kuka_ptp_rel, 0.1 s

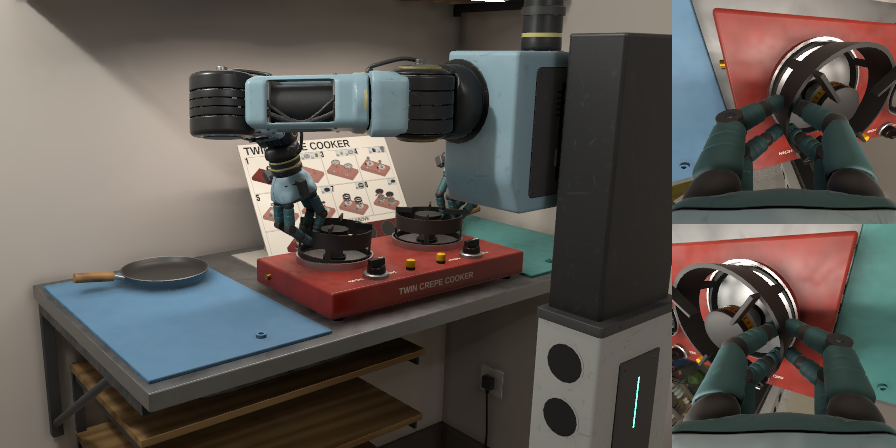R joints 58 67 -66 113 -90 76 -48, 431 -223 116, 1 31 -95, -1 -95 -31, 0, tips 18 -6 131, 19 8 130, -19 8 131, -19 -7 131. L joints 90 58 -101 110 -82 66 -43, 444 168 122, -1 -30 -96, -3 -95 30, 0, tips 18 7 131, 19 -7 129, -19 -7 129, -19 7 131. Torso joints 709. Base. Camera -664 938 464, 77 -59 -23, -60 -80 1

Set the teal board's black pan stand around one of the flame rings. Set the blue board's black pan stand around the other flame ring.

R: PTP_REL {A1 -0.04, A2 0.18, A3 0.03, A4 0.20, A5 0.03, A6 -0.07, A7 0.01}
R: GRIP(3.5)
R: SET_thumb({thumb_x -0.1, thumb_y -2.6, thumb_z 0.4})
R: SET_index({index_x 0.0, index_y 2.6, index_z 0.2})
R: SET_middle({middle_x 0.0, middle_y 2.6, middle_z 0.2})
R: SET_ring({ring_x 0.0, ring_y -2.6, ring_z 0.2})
L: PTP_REL {A1 0.06, A2 0.08, A3 0.00, A4 0.22, A5 -0.08, A6 0.01, A7 0.16}
L: GRIP(3.0)
L: SET_thumb({thumb_x -0.2, thumb_y 2.3, thumb_z -0.2})
L: SET_index({index_x 0.0, index_y -2.4, index_z 0.1})
L: SET_middle({middle_x 0.0, middle_y -2.4, middle_z 0.1})
L: SET_ring({ring_x 0.0, ring_y 2.3, ring_z -0.2})
